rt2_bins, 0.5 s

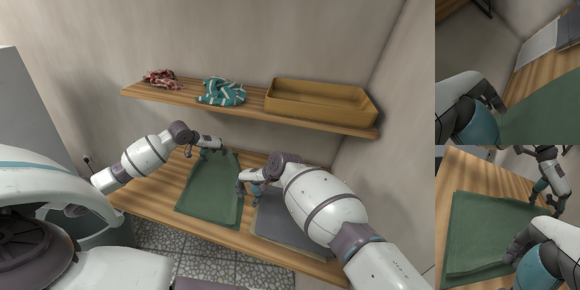R 638 -221 871, -2 -5 -100, 35 94 -6, 43, tips 21 26 153, 30 90 155, 6 90 154. L 797 35 867, 34 5 -94, -72 65 -23, 50, tips 22 -10 153, 21 -106 155, 9 -54 93. Base. Camera 99 -389 1504, 71 42 -57, 52 -85 2

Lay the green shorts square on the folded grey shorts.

0 145 148 128 134 126 75 142 128 125 128 128 130 128 128 131 128 98 151 132 115 149 179 126 128 133 128 128 124 128 128 128 128 128 128 128
